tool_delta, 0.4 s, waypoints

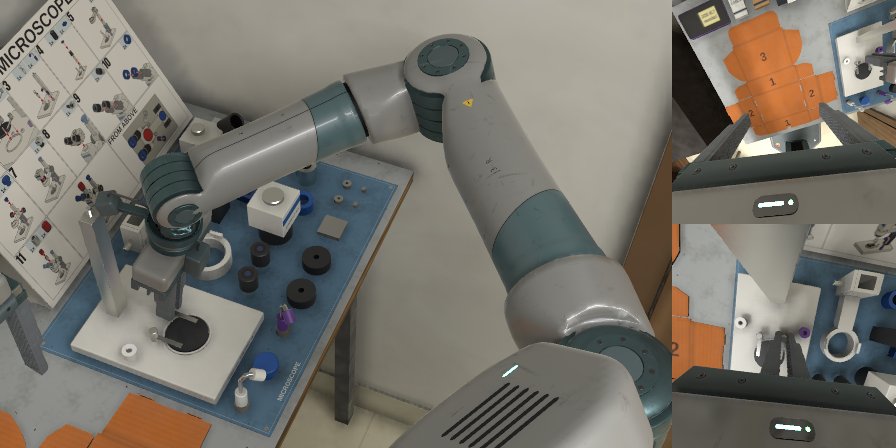R -226 1126 799, -16 98 7, 37 0 93, 10. L -343 877 495, 0 100 0, 55 0 84, 128. Base. Camera 1969, 0 77 64, 100 0 0

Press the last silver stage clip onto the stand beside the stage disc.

R501500495500500500512 L499500500500500500500 B499500500
